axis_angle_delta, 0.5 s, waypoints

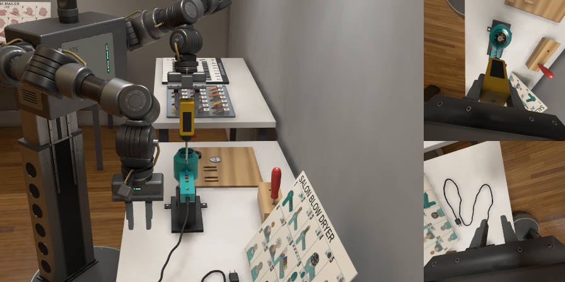R 669 -366 252, 0 0 -100, -78 -62 0, 29. L 513 19 363, 15 -18 -97, 77 64 0, 42. Base. Camera 1314 -1043 900, -50 75 -43, 82 56 2

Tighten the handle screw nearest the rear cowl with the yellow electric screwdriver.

right position: 0.0 0.0 0.0
left position: -0.1 -0.1 -0.8; gripper: 3.2
base: 0.0 0.0 0.0
